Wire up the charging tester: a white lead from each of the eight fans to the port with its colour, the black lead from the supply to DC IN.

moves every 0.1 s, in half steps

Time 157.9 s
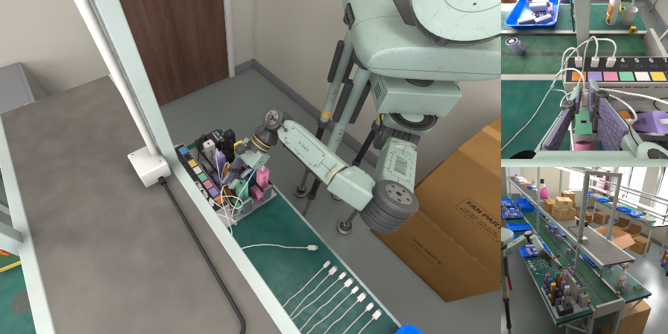C556 R485685359442571459442500581011e577640314

R503514500
R504526502
R509520506
R515500511
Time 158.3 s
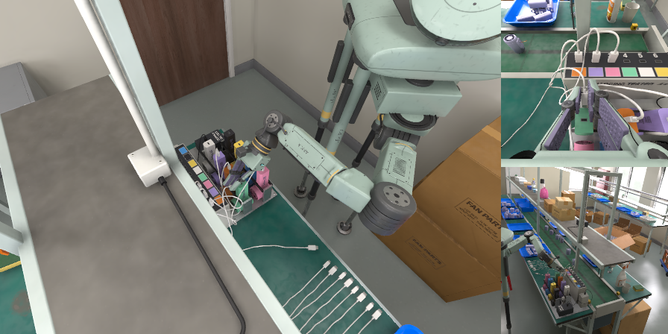C556 R486689360442571459442500581011e577642314

R519490513
R525488517
R522484516
R517482513500500497500
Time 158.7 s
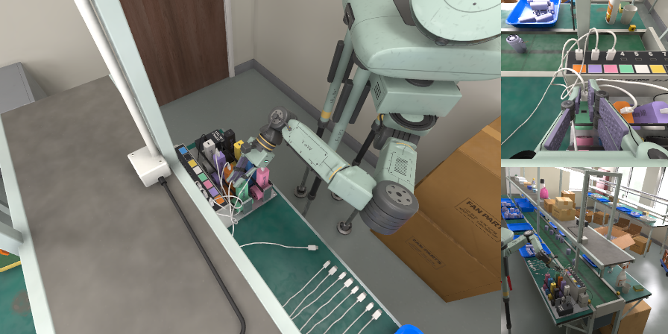C556 R489687362442570458442500581011e578640314

R517482513
R517486513500500500500
R514496509
R511504509500500503500
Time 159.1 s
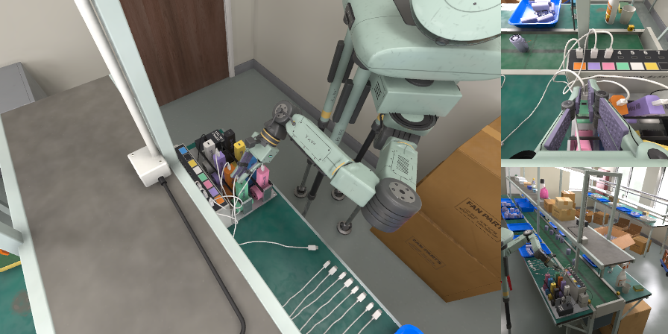C556 R492684364442570458442500581011e578638315

hold
hold
hold
R504506499498498507500
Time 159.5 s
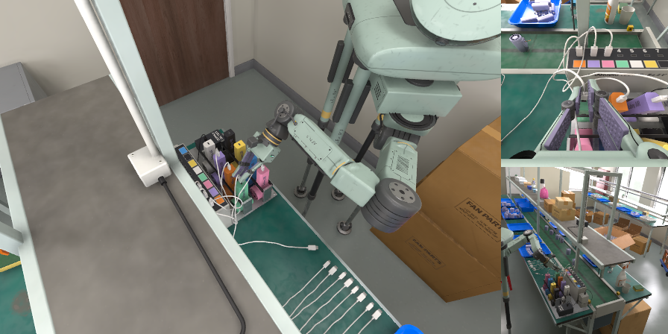C556 R493685365441569458442500581011e578638314

R507510500496496515500
R506512501
R503510500
R500512500500500500500
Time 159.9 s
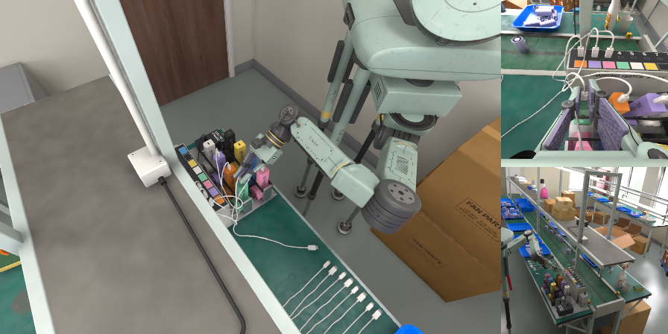C556 R494686365437564456440497580011e578639314

R500512500
R500512500
hold
hold
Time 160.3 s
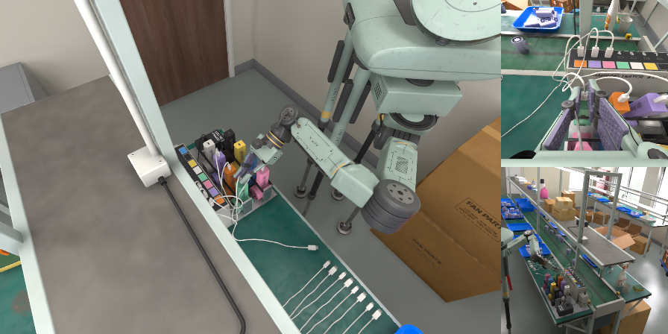C556 R494687365436563456440497580011e578639314

hold
hold
hold
R502512499
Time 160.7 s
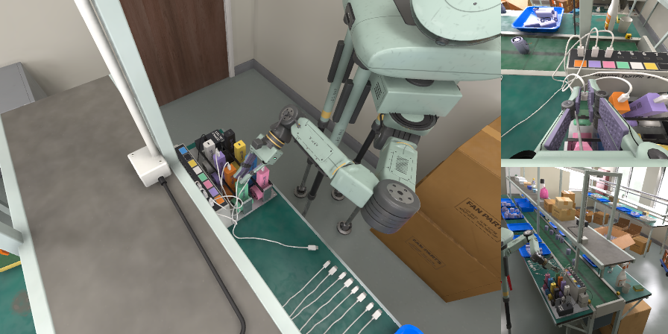C556 R494687365436563456440497580011e578639314

R502516499
hold
hold
hold
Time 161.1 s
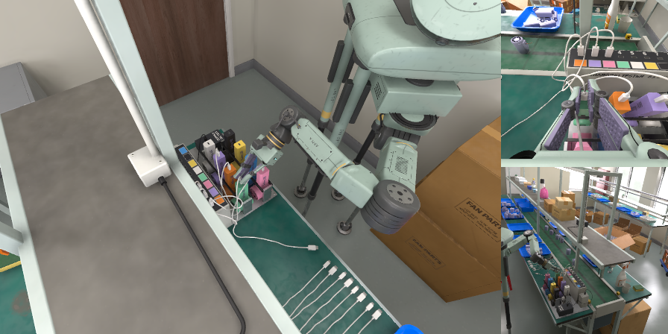C556 R494687365436563456441496580011e578640314

hold
hold
hold
R500516500
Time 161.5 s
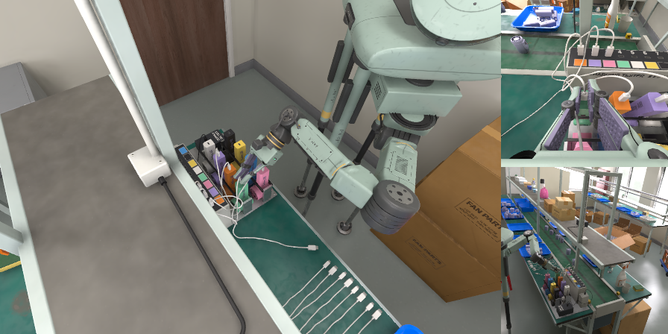C556 R494688365436563456441496580011e578640314

R500522500
R500528500
R499532498
R499534498
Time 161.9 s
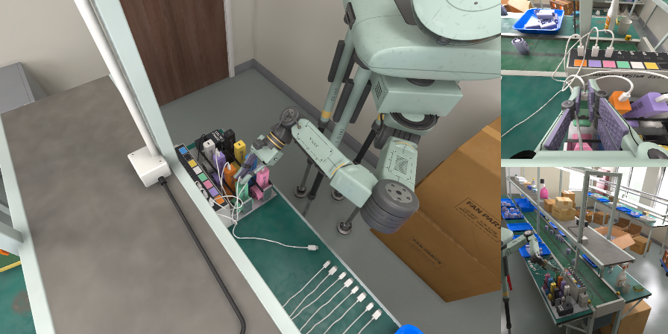C556 R494688365435561455440496580011e577640314

hold
hold
hold
R499516498
R499502498
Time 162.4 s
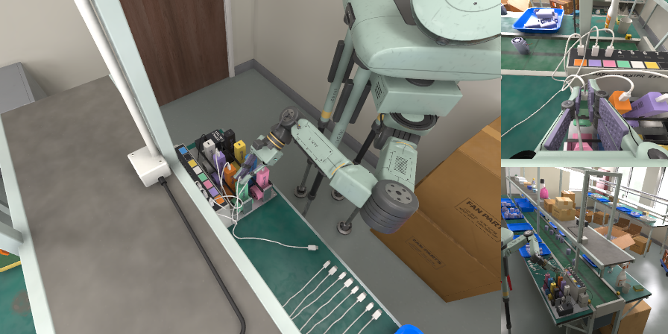C556 R494688365436562455440497580011e577640314

R499498498
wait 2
R500502500
R498504501500500500510
hold
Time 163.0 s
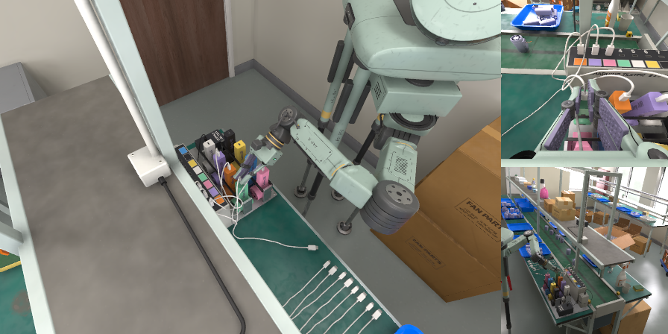C556 R494688365437564456440497580011e578640314

hold
hold
hold
hold
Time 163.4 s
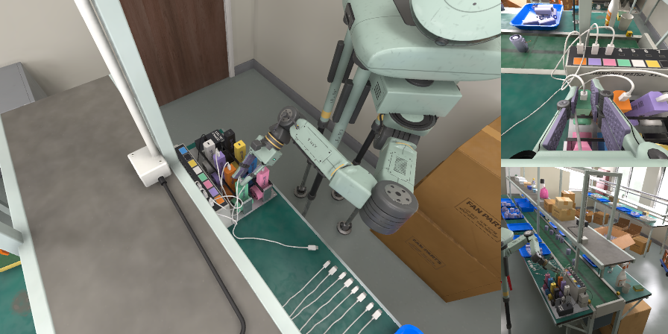C556 R494688365437564456441497580021e577640314

hold
hold
R510488507
R522476516
R531462519502502499500
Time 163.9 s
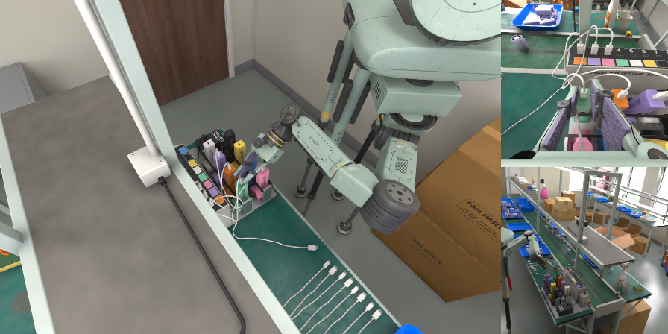C556 R496686366437564456441497580021e578639314

R536452518502504496500
R542436506504508492500
R545430497508512487500
R552434477510516483500
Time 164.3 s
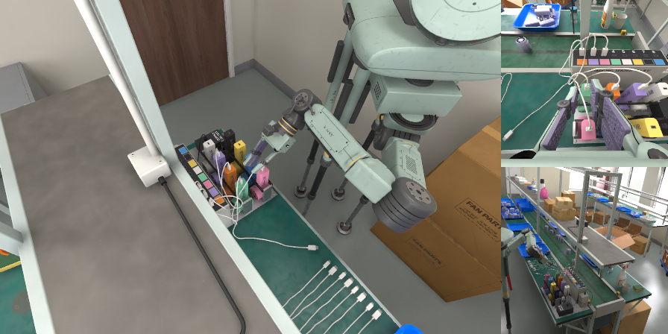C556 R504674368438569462445497583021e585635312

R559450462512518479500
R569478445512518476500
R574504438512520476500
R574532436509520476500e597574464
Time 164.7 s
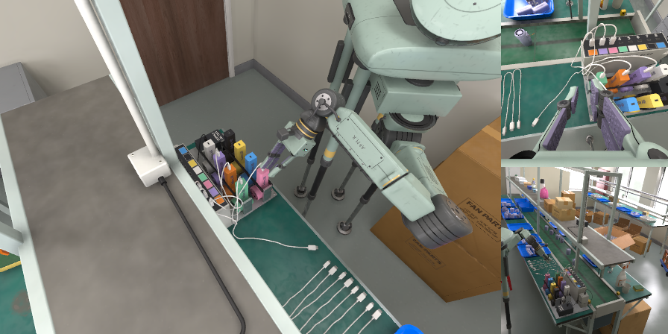C556 R518668359446580476456497590021e604642304

R573548437509520476500e592580473
R570562436508520474500e587582481
R568568438507520472500
R566572442507520472500
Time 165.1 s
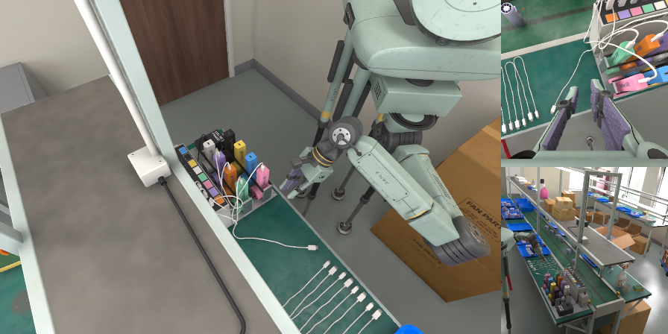C556 R532680346458590488469498595021e623658300

R563572444506520474500
R563574444506520474500e580524511
R561574445503520473500e574510513
R560576446503520473500
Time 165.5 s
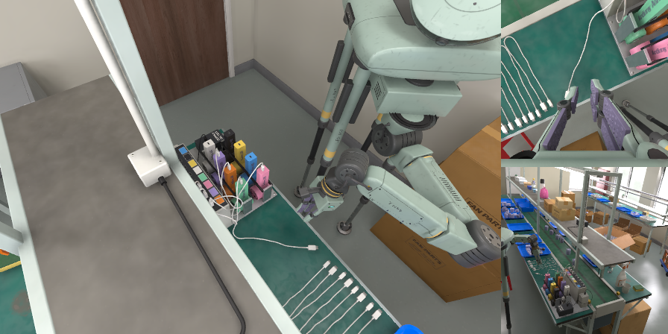C556 R546695334474597497483499599021e639666302

R556580451503520473500e544508510
R550584453500518473500e539488509
R543584461499518476500
R530584473500514480500
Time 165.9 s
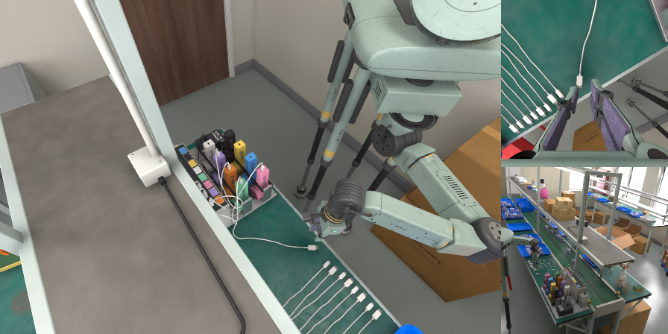C556 R556712325492600500497500600021e647667304

R521580482498510484500
R511548492499506491500
R503516498
hold
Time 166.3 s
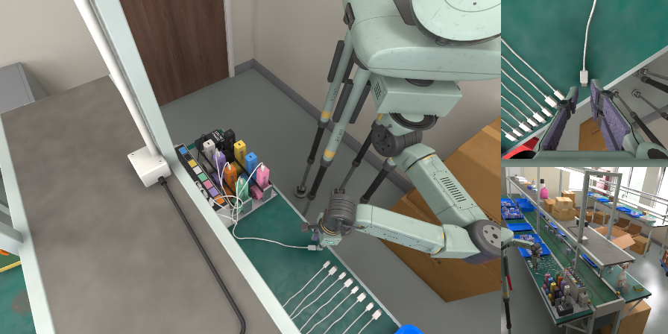C556 R559723322499600500502500600021e647670304

hold
R483516500
R466532500
R464540502
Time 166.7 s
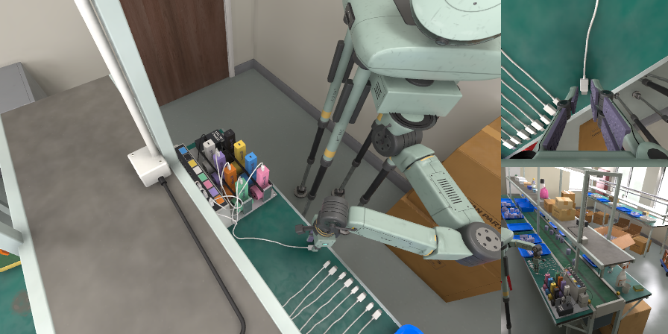C556 R554727322500600500502500600021e644672303

R476536501
R487528499
R494522499
R497516500
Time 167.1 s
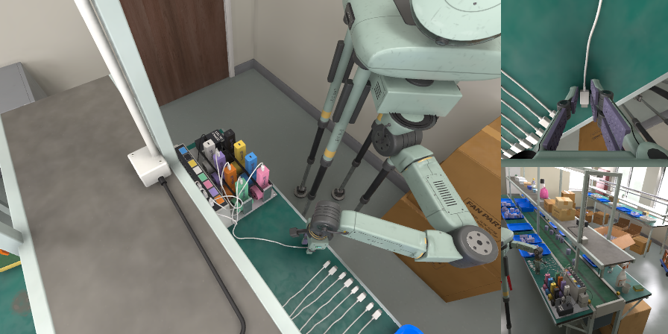C556 R552733322500600500502500600021e640675302

R498510501
R500506500
hold
hold
R500500500500500500479
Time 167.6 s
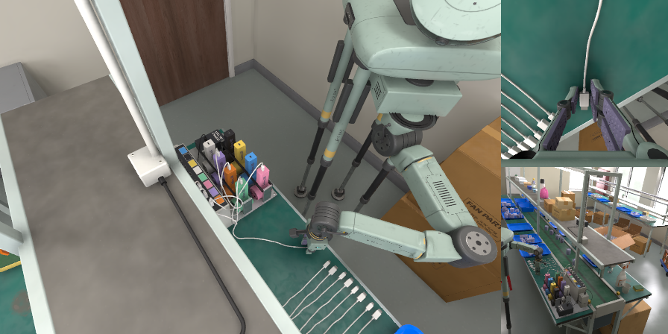C556 R552734322499600500502500600021e640675303

hold
hold
hold
hold
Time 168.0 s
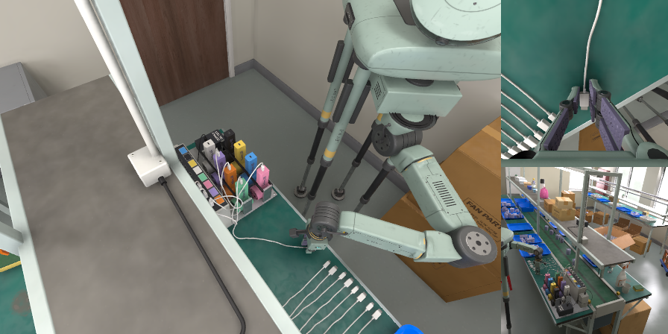C556 R552734322499600500502500600015e640675303

hold
hold
hold
R493456500500498503500
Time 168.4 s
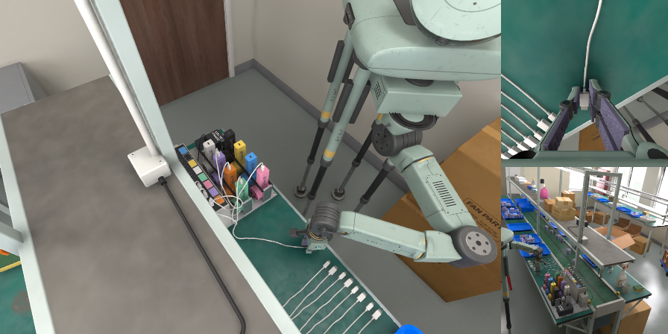C556 R552734322499600500502500600015e640675303

R486412501499494506500
R476390505500492510500e489458495
R469394505499490513500e485464496
R459398505499488516500
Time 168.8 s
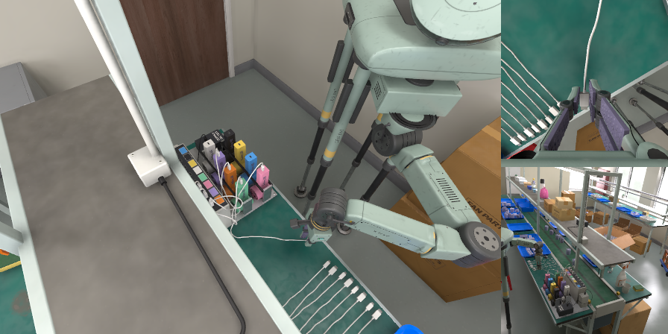C556 R547714323493600499497500600015e638667302

R453400507499486516500
R449402508500486517500
R449402508499486518500
R446402507499484518500
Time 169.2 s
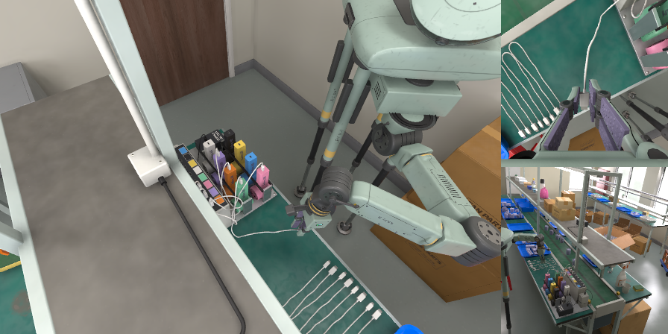C556 R537693324481598497487500599015e632658301

R444404511497486517500
R439406515497486517500e450452502
R435414520496486518500
R426426527496486518500
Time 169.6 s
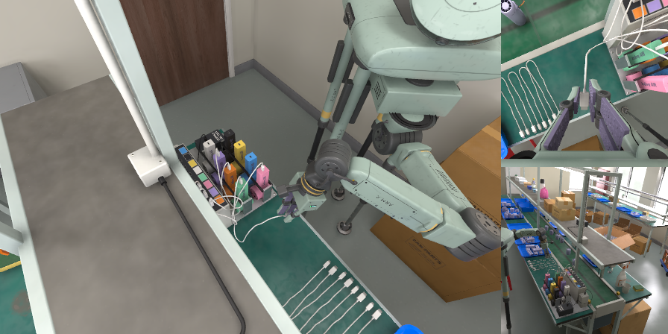C556 R525674327470595493477500597015e622648302

R420438533495486516500
R413452544495486516500
R409466549494486519500
R407482556494486519500e419472522
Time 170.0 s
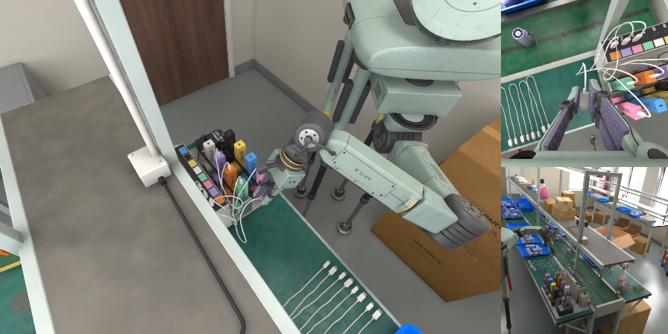C556 R507664336461591486467500594015e607637305

R408494557493486518500e416478524
R408502560493486518500
R407504559493486518500e408494533
R405508560493486518500e397514536
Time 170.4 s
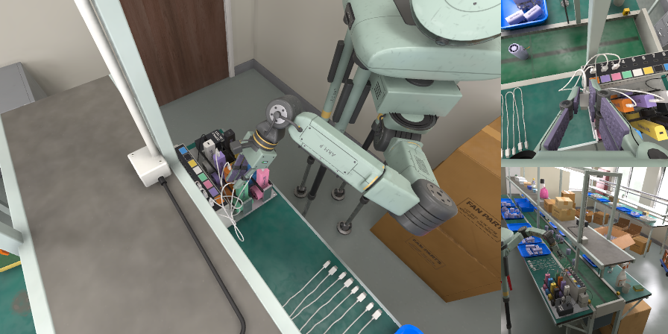C556 R488663348452585477457500590015e589633311

R405514557492486516500e400512543
R404520548492486516500
R402522539492488516500
R400532526492488516500
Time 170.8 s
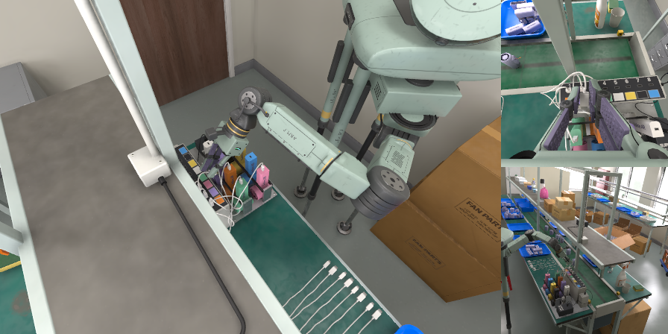C556 R468666358446578468448500586015e570634322

R402542515491488514500
R410552502491490511500
R421560493494492509500
R439568490
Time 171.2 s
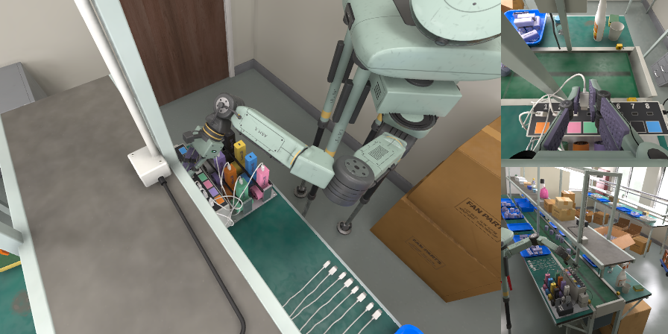C556 R449675360443572459442500581015e556639331

R456568490498500504500
R477548492
R494520495
hold
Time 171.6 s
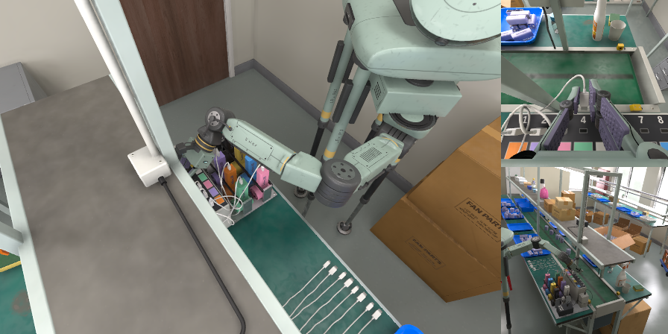C556 R443684359442570459442500581015e553644332

hold
hold
hold
R500516500
R500528500
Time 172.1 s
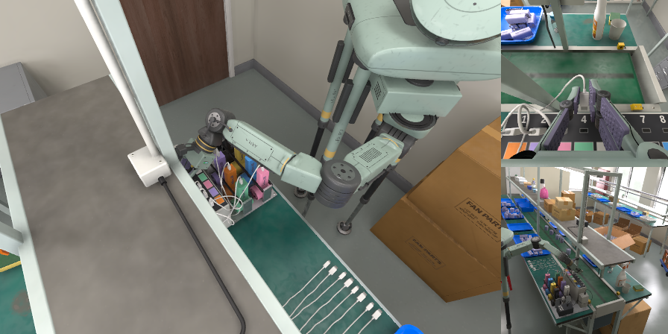C556 R443687359442570459442500581015e553645332

R505522504
R510500507
R515490511
R517490513
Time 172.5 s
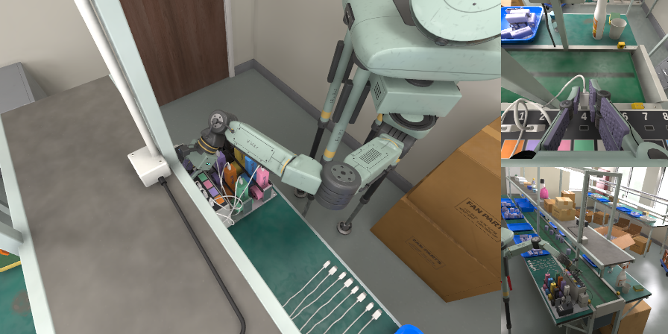C556 R445687359441569458442499581015e553645332

R520492517
R523492518
R522488516
R521482515502500496500
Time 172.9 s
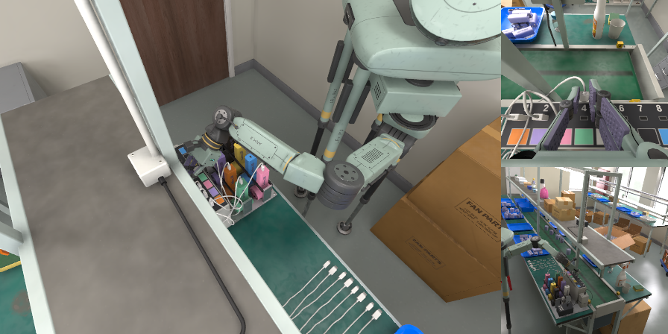C556 R448685362441569458442500581015e554644331

R523480518500500497500
R525484521
R523496518498500501500
R521504515
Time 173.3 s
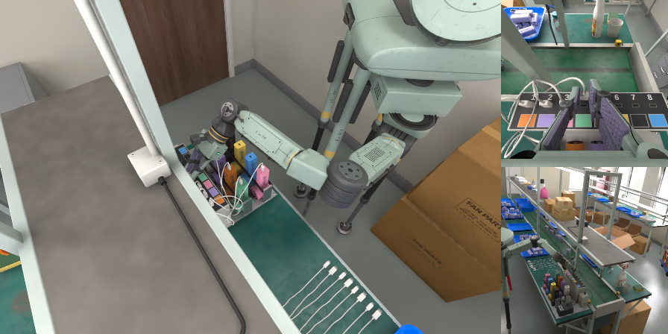C556 R453683366441569458442500581015e556642331

R514506509
hold
R500500500
hold
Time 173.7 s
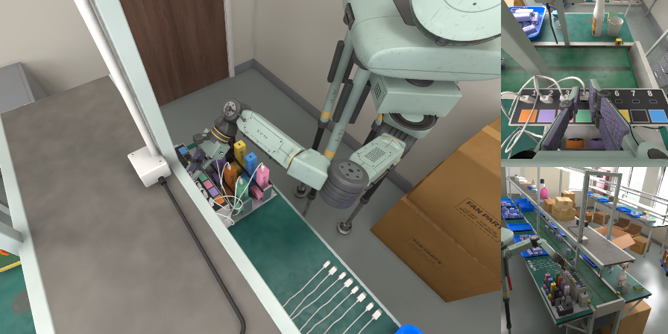C556 R454683366442569458442500581015e556642330

R500500500
R503504500502498503500
R506508501504496505500
R503510500
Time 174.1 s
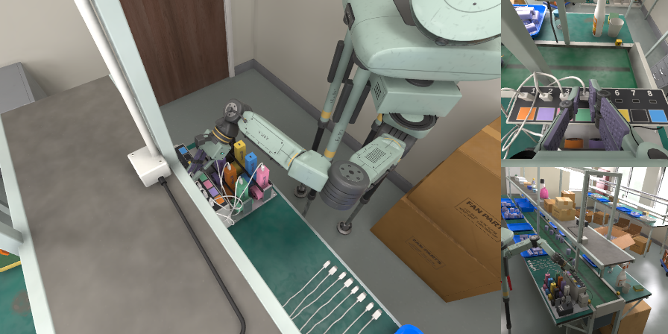C556 R455684367441569458440497580015e556642330

R500510500
R500510500
R500510500
R500510500502500499500
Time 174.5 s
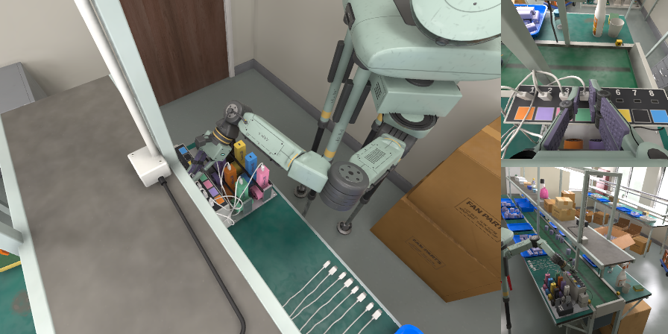C556 R455685367440568458440497580015e556643330

hold
hold
R500514500
R500520500
R500524500
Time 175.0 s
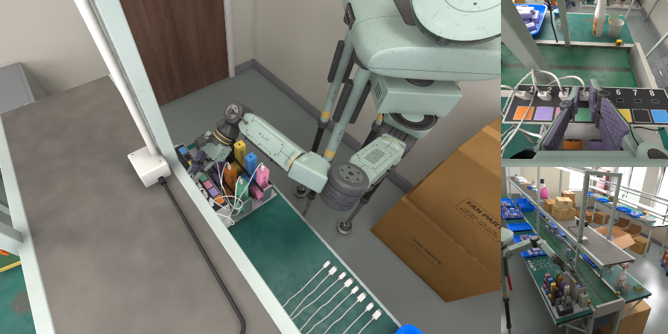C556 R455686367440568458440497580015e556643329

R500530500
R500532500
R500532500
hold
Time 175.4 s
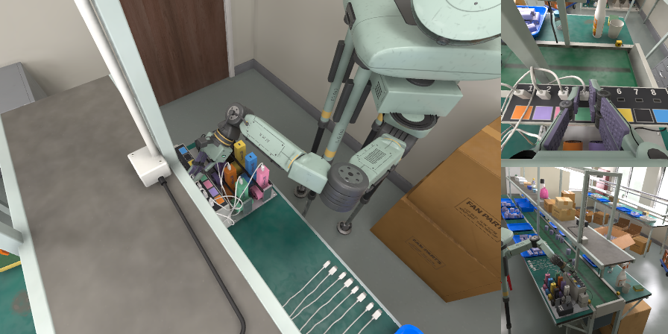C556 R455687367439567457440497580015e556644329

hold
R499516498
R499502498
R499498498
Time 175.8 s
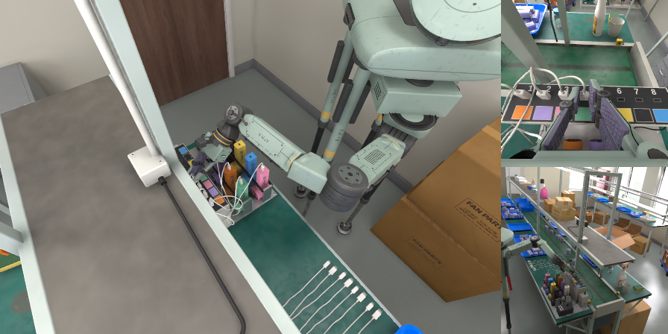C556 R455687367441569458440497580015e556644329

hold
hold
R498500501
R498502501500500500510
hold
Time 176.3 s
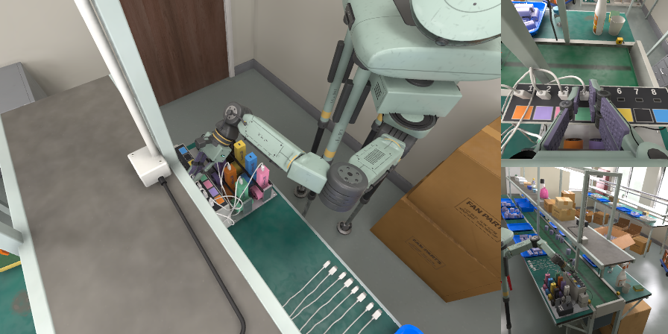C556 R455687367441569458440497580016e556644329

hold
R500502500
hold
hold
R510488507
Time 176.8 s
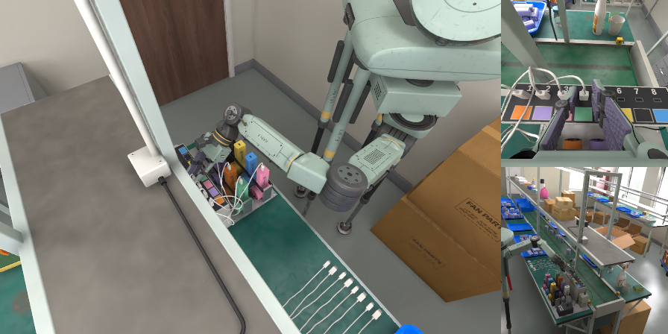C556 R455687367441569458440497580025e556644329

R522474516
R534456520
R539446513502500496493
R548438505505500494500
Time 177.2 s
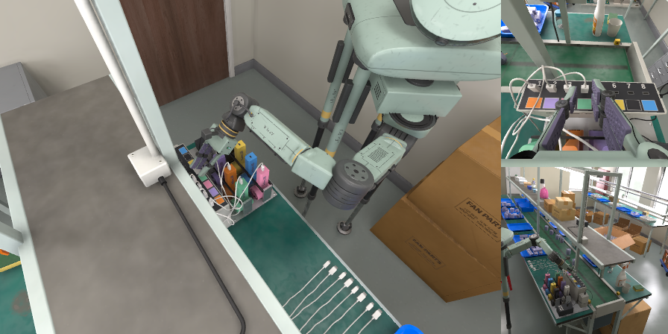C556 R461679370441570459440497580025e558639329

R558434492506498491500
R571442475508498487500
R583450461509498486500
R591470451511498485500
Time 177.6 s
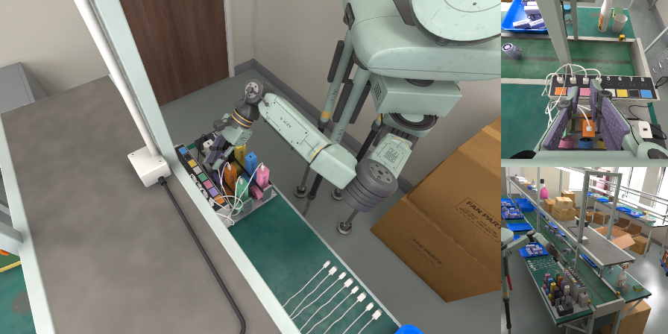C556 R475667366447576462440497580018e568633323

R599484445511500485500
R597500444511500485500e580518447
R601510441511498482500e581526448
R600520440511498482500
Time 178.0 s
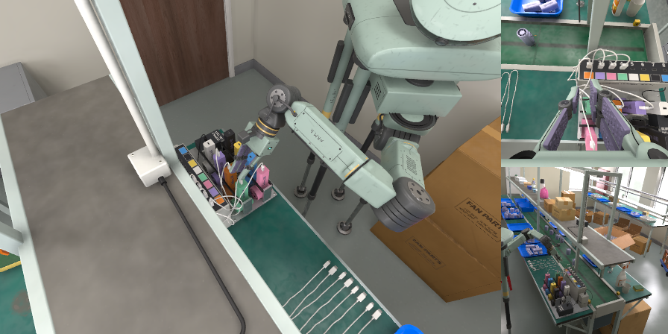C556 R495666355455584469439497579018e585636312

R596526442510498483500
R595534443511498485500
R595542443513498483500e603516472
R590550444513498483500e605516478
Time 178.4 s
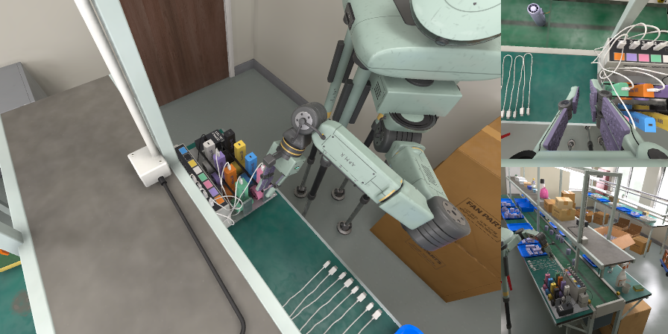C556 R515672343465590475438498579018e604642304

R589556445510498483500
R585558450511500485500
R584560449511500485500
R584562449511498485500
